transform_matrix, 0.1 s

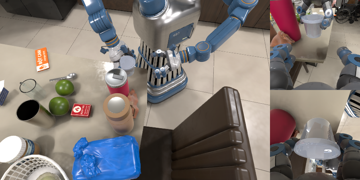R 293 -446 101, 38 18 -91, -59 80 -9, 70, tips 0 -45 115, 15 47 118, -15 48 117. L 351 -311 77, -41 -88 -25, -91 42 0, 94, tips 0 59 116, 15 -57 118, -15 -57 117. Camera 732 -619 682, -44 21 -87, 50 86 -4
right matrix: -0.709 -0.593 0.380 0.293 -0.570 0.800 0.185 -0.446 -0.414 -0.086 -0.906 0.101; gripper: 0.070; thumb: 0.000 -0.045 0.115; index: 0.015 0.047 0.118; middle: -0.015 0.048 0.117
left matrix: -0.111 -0.906 -0.407 0.351 -0.229 0.422 -0.877 -0.311 0.967 -0.004 -0.255 0.077; gripper: 0.094; thumb: 0.000 0.059 0.116; index: 0.015 -0.057 0.118; middle: -0.015 -0.057 0.117

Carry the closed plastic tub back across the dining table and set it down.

right matrix: -0.768 -0.502 0.398 0.286 -0.489 0.861 0.143 -0.483 -0.414 -0.085 -0.906 0.116; gripper: 0.056; thumb: 0.000 -0.038 0.115; index: 0.015 0.040 0.117; middle: -0.015 0.040 0.117
left matrix: -0.112 -0.907 -0.407 0.351 -0.229 0.422 -0.877 -0.311 0.967 -0.005 -0.255 0.077; gripper: 0.095; middle: -0.015 -0.058 0.117
